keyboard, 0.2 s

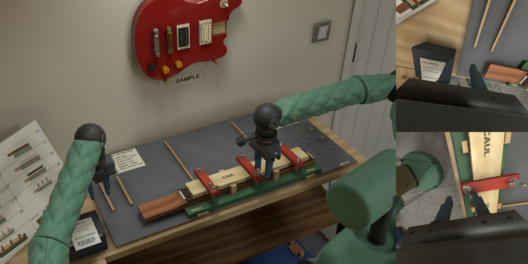R 204 1030 1256, 0 100 0, -48 0 88, 46. L -314 1016 1131, 0 100 0, 90 0 43, 38. Base. Camera 1150, -1 57 82, 100 1 0

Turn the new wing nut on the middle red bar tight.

R> d2
